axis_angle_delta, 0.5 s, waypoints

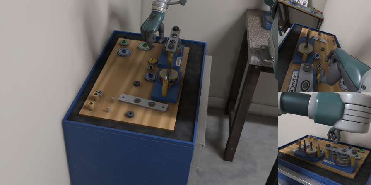R 493 -257 106, -18 10 -98, 44 90 1, 17, tips 17 25 107, 17 69 108, 6 44 74, -10 40 66, -21 39 59. Base. Camera 334 950 831, 14 -77 -62, -98 -21 3

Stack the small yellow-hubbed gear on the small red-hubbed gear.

position: 1.4 -2.6 -6.6; rotation: -0.03 -0.04 1.00 4.5; gripper: 1.6; index: 0.0 0.0 0.0; middle: 0.0 0.0 0.0; ring: 0.0 0.0 -0.1; little: -0.1 0.0 -0.1
base: -0.1 -0.1 0.0
